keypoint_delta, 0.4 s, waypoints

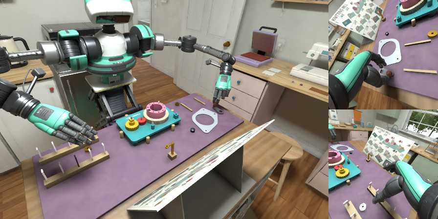R -253 381 412, 36 89 29, 87 -21 -44, 96, tips 15 -12 123, 21 104 125, 4 106 126, -13 106 122, -27 101 104. L 308 481 807, -1 100 0, 32 0 95, 34, tips 15 -22 124, 24 -71 125, 7 -71 125, -10 -40 66, -21 -39 60. Base. Camera 558, 2 57 82, 100 -4 0

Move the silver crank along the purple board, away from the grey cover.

R500500500t500500501i500502500m500499500l500503498 L500513502497500493502500507t500493499i499504499m500502499r500500499l500499499 B500500500
